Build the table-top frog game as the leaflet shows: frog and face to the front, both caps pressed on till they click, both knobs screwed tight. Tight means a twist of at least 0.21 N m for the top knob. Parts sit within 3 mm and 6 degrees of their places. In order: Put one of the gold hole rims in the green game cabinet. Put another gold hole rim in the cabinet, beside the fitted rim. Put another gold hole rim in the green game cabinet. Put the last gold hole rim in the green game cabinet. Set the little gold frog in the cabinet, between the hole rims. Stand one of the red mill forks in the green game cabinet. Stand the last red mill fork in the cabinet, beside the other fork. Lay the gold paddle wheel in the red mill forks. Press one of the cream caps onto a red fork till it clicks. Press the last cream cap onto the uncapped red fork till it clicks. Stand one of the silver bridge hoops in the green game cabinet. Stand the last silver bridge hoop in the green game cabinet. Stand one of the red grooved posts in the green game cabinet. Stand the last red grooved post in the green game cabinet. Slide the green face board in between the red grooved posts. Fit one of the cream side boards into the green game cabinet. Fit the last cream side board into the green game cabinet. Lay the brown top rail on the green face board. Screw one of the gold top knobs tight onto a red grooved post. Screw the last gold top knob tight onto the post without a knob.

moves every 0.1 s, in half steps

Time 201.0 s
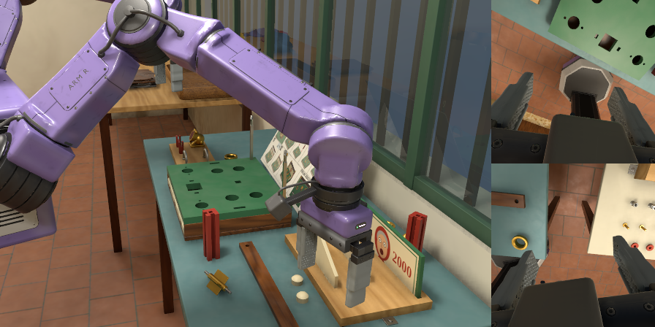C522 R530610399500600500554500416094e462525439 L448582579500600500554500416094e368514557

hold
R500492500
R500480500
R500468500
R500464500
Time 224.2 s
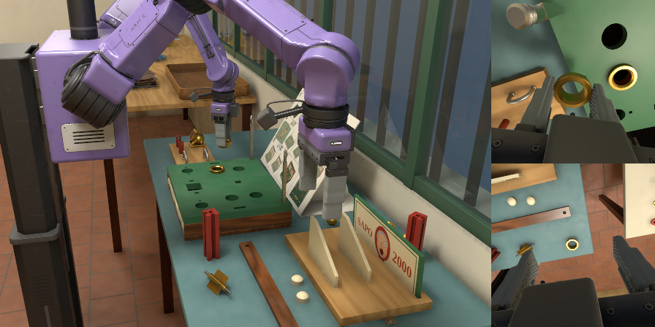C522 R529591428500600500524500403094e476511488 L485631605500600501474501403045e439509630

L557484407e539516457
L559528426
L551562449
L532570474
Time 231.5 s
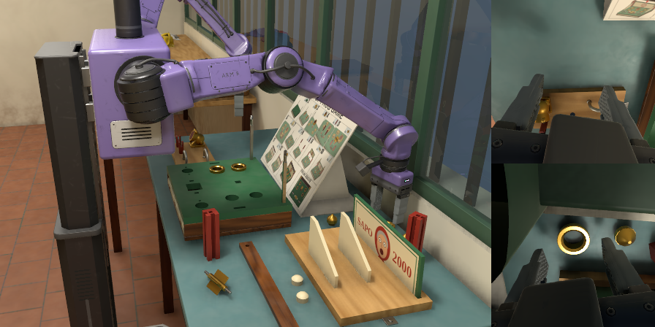C522 R590654529499600500550500413068e517557519 L495624660500600500503500400070e434510659

hold
hold
hold
hold
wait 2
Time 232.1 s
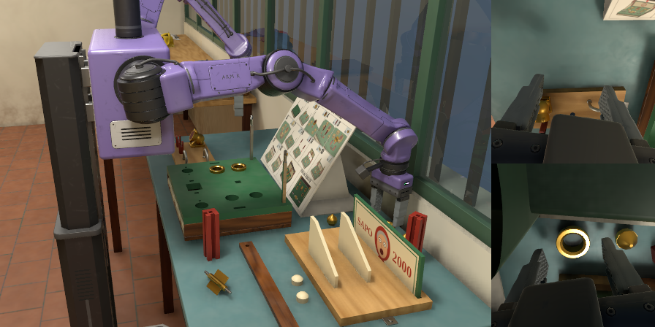C522 R590655529500600500550500413068e518559519 L495624661500600500503500400070e434510659

R500512502
R502524502
R502534500
R502532498
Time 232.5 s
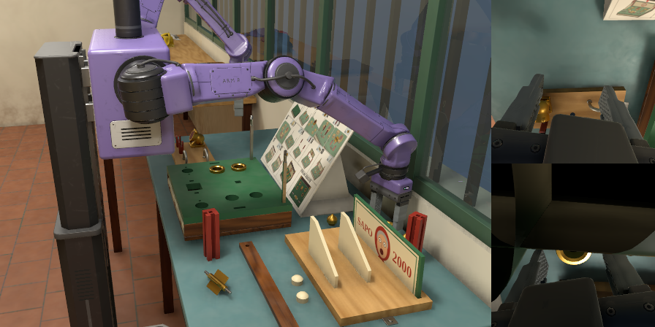C522 R590659530500600500550500414068e518562518 L495624661500600500503500400070e434510659

R500524498
R500510500
hold
R500498500500500500460
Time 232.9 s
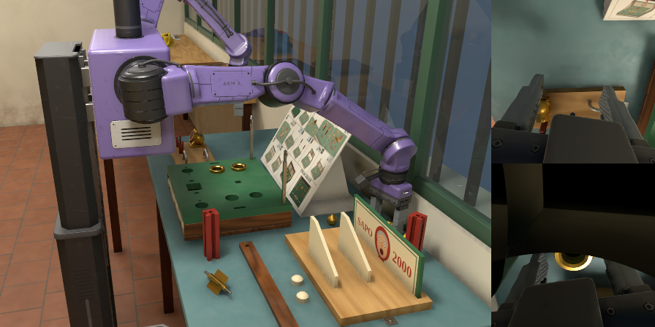C522 R591661529500600500550500413067e518565518 L495624660500600500503500400070e434510659

R500500500500500500460
R500500500500500500460
R500500500500500500490
R500500500500500500490
R500500500500500500490
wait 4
R500482500
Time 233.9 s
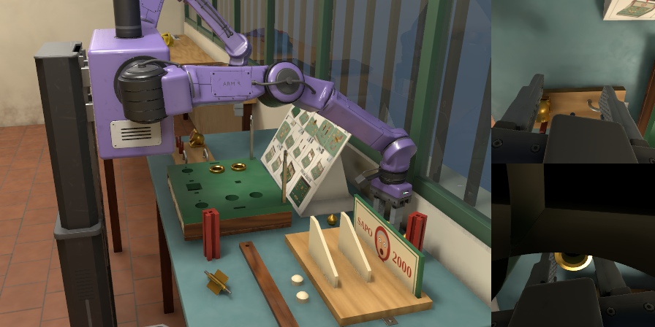C522 R590661529500600500550500413045e518565518 L495624660500600500503500400070e434510659

R498460500
R496426501
R487402502e481414523
R477382504500498500500e471392521
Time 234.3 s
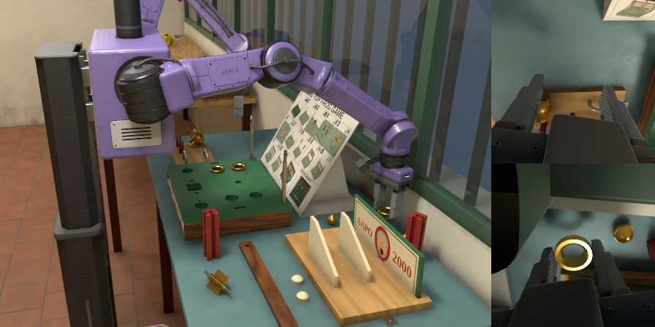C522 R589648530500600500550500413045e517555520 L495624660500600500503500400070e435510659

R464376507500496500500e465382514
R451378511e458376498
R437386512500494502500e452378485
R424396516500492502500e443380477
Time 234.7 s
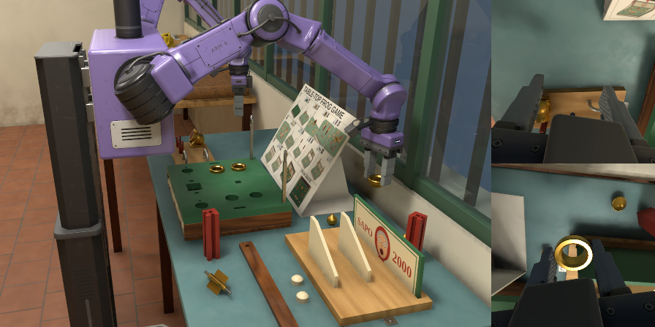C522 R581626531501600500553500415045e509532521 L495624661500600500503500400070e435510659

R411404519500490502500e433388479
R400414523500490502500e427398480
R391424524500490502500e418410482
R385436525500490502500e419418474
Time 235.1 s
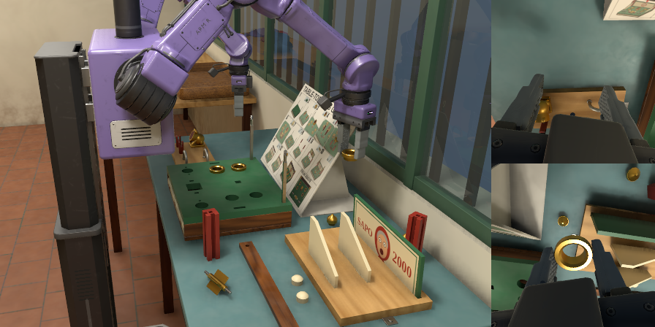C522 R563611535501600500558500418045e496513517 L495624661500600500503500400070e435510659

R383446524500490502500e415428477
R381452526499490504500e416436471
R379456525499490504500e416446471
R375466527500488502500e420452462
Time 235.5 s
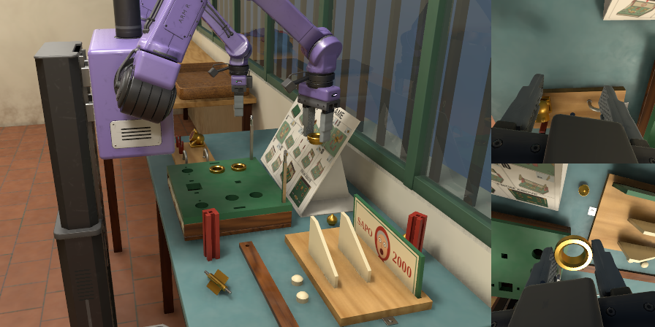C522 R541603540501600500563500422045e480501513 L495624660500600500503500400070e435510659

R373480526500488502500e426460463
R375506527500488502500e444472465
R383532526500490502500e466484475
R400564521500490502500e500498488
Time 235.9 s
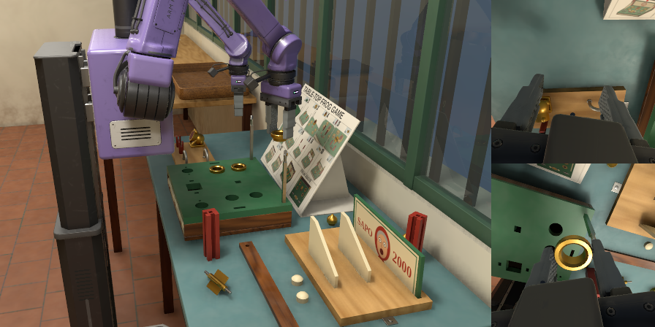C522 R519605545501600499568499427045e468495507 L494624660500600500503500400070e435510659

R419590519502492502500e524510513
R440610515e543524541
R457618510502496500500e556536556
R473616505e566546558
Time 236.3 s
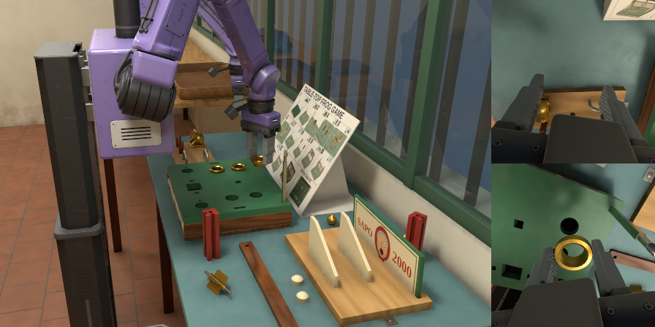C522 R509625547500600500571500429045e475498513 L495624661500600500503500400070e435510659

R483608503e563552555
R490590500
R496570501
R498542502
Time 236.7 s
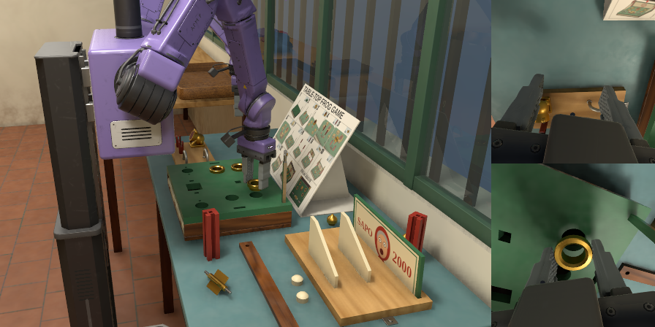C522 R507640547500600500571500429045e484507522 L495624660500600500503500400070e434510659

R500518500500500500500
hold
hold
hold
